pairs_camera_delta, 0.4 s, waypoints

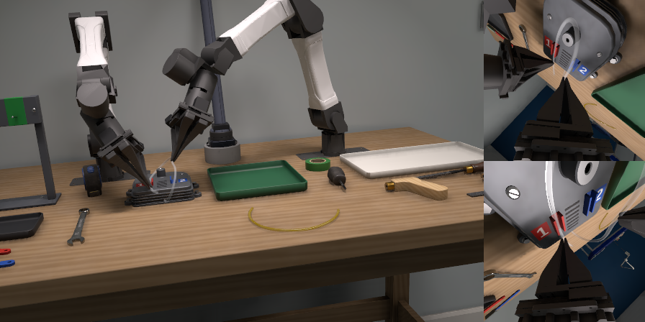R -199 48 1021, 59 78 -23, 81 -59 6, 2. L -149 -10 1069, -25 89 -37, 87 38 32, 2. Camera 343, -7 -96 -26

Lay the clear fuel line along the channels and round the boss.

R: position x=+0 y=+0 z=+0 rotation rx=+0.1 ry=+0.0 rz=+0.0 grip=-2 | L: position x=+4 y=+27 z=-16 rotation rx=-1.8 ry=-3.5 rz=+1.1 grip=-2
